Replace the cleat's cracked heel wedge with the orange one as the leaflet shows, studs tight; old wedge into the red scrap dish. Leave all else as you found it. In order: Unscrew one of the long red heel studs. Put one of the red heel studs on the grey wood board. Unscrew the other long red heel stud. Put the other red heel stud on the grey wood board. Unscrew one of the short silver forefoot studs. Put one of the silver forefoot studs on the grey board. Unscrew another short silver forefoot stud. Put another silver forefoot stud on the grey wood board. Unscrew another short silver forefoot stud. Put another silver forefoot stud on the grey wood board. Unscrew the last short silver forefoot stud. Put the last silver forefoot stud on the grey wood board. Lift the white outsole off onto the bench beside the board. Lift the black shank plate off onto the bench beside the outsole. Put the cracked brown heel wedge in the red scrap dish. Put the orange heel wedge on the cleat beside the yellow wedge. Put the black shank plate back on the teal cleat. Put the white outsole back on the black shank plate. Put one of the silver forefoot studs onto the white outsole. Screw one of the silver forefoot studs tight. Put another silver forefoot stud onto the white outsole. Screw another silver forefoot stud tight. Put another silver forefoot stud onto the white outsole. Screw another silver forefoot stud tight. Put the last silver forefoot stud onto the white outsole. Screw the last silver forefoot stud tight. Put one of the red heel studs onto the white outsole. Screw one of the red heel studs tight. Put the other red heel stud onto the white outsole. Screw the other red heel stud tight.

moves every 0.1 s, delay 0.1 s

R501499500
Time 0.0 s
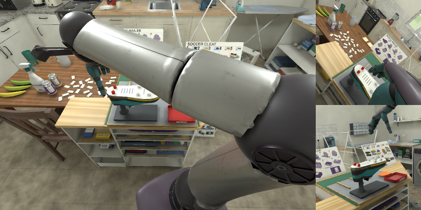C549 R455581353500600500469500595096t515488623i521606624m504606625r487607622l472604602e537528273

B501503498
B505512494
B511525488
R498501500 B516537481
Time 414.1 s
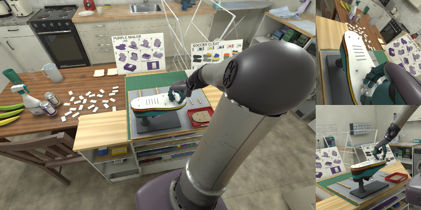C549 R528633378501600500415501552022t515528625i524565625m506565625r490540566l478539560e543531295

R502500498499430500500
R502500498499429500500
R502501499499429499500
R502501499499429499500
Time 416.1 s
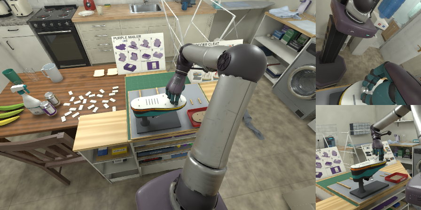C549 R528634378500600500450500414011t515533625i524560626m506558626r490540566l479539559e552547325

R500499498500549500500t502514496i499494498r500500497
R500499498500562500500r500500497l500500498
R500499498500568500500l501500498
R500499499501570500500t504513496r500500497l501501498
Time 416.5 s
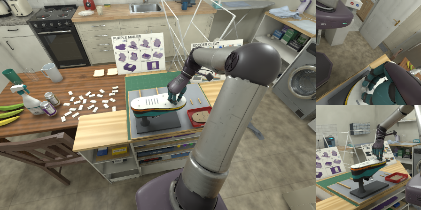C549 R528634378500600500413500451010t513534625i524559625m506558625r490540562l479539556e553543318

R500499499501571500500r500500497l500501498
R500499499501571500500
R500499498501571501500r500501497l500500498
R500499498501571501500
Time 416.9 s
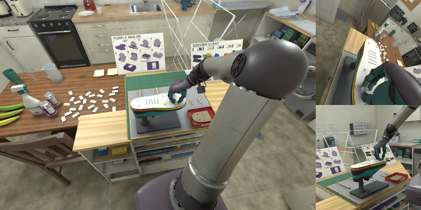C549 R528634378501600500404501527010t514533625i524559625m506558625r490540559l479540554e549535304

R500499498501570500500l500501498
R500499498501560500500
R500499498501550500500r499501499
R500499498501541500500
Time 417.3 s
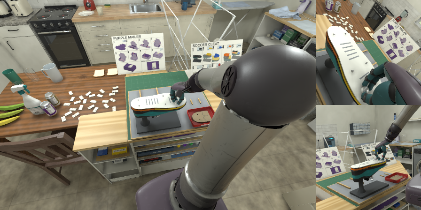C549 R529634378500600499447501584010t514534625i524559625m506558625r490541557l478541552e539530289

R500499498501537500500
R500499499501532500500
R500499499501528500500
R499499499501525500500
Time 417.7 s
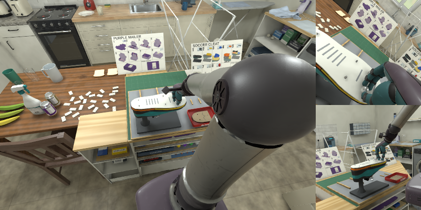C549 R529634378500600499485501599010t514534624i524560625m506558625r490542556l478541551e534529282

R499499499500524500500e490500496
R499499499500523500500
R499499499500524500500
R500499499500529499500
